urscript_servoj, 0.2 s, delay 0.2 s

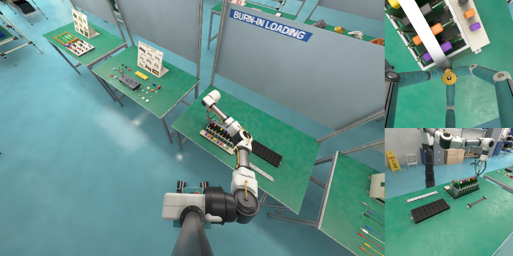R joints 68 18 -67 64 64 -94 -46, 709 -136 168, 0 0 -100, 5 100 0, 18, tips 0 -15 198, 15 6 199, -11 10 199. Torso joints 491. Base. Camera 45 -4 1198, 47 2 -88, 3 -100 0
servoj([1.1798, 0.3170, -1.1619, 1.1234, 1.1107, -1.6413, -0.8048])
rq_move(228)
set_thumb([0.000, -0.015, 0.198])
set_index([0.015, 0.006, 0.199])
set_middle([-0.011, 0.010, 0.199])
set_torso([0.491])
set_base([0.000, 0.000, 0.0000])

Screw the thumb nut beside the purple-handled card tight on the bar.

servoj([1.1744, 0.3135, -1.1492, 1.1220, 1.1005, -1.6482, -0.7190])
rq_move(250)
set_thumb([0.000, 0.002, 0.192])
set_index([-0.014, 0.000, 0.188])
set_middle([0.008, -0.011, 0.188])
